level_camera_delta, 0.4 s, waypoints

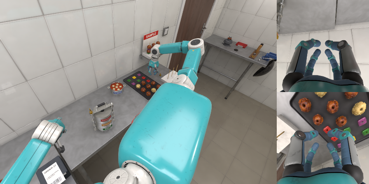R 167 737 985, 0 100 0, -77 0 64, 34, tips 0 -23 124, 24 0 123, 0 24 123, -24 0 123. L -348 606 352, -36 76 54, -28 46 -84, 20, tips 0 17 123, 16 0 123, 0 -16 123, -16 0 123. Base. Camera 863, 4 70 71, 100 -6 0

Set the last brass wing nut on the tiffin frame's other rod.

R599558620500515499501t500500500i501500500m500500500r501500500 L500500500500500500499t500500500i500500500m500500500r500500500 B500500500
